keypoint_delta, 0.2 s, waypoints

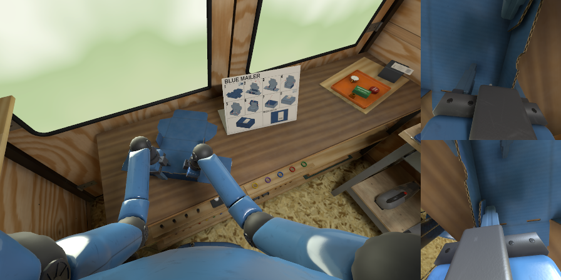R -98 833 369, -31 95 4, 12 0 99, 0. L -214 842 391, 25 97 -3, -12 0 -99, 61. Base. Head 0 56. Camera 860, 0 83 56, 100 0 0

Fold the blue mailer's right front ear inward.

R499447532517506456527506536 L502510502502499500498501492 B500500500
